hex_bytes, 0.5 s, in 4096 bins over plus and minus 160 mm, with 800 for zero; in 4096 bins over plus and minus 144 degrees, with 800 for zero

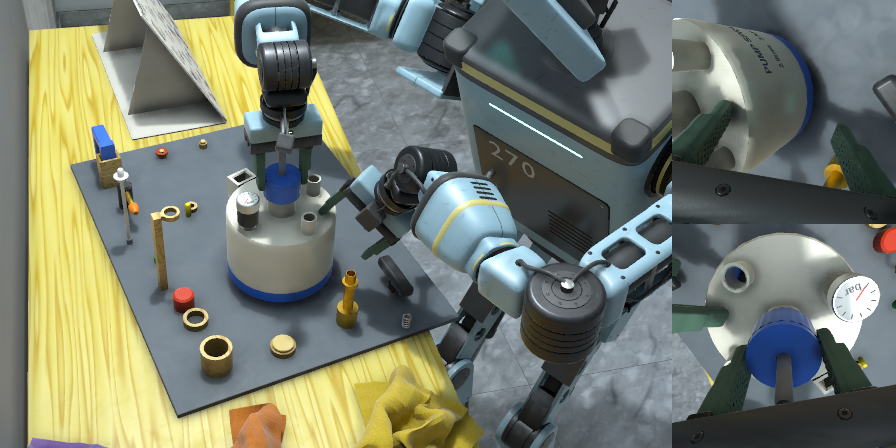R -34 884 1091, 0 100 0, -95 0 -30, 58. L 76 963 1062, -48 83 27, 72 55 -41, 90. Base. Camera 1911, 4 67 74, 100 -6 0

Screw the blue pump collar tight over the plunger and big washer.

8007FD8048027FC99A8CE8008008008008008002E9800800800
